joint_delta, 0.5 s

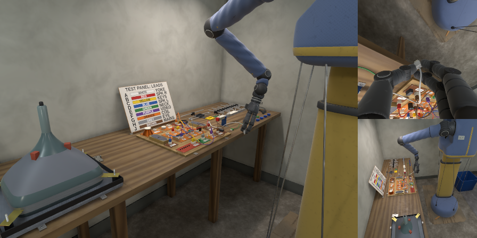R joints -38 72 -96 102 71 -18 15, -189 -582 765, 37 -8 -93, 66 72 21, 0, tips 0 -13 176, 15 17 179, -15 2 175. Torso joints 922. Base. Camera 953 210 1232, -59 -75 -29, -79 61 0

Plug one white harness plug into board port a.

R513695486610361614470500t500509496i500485495m500499499 B500500500
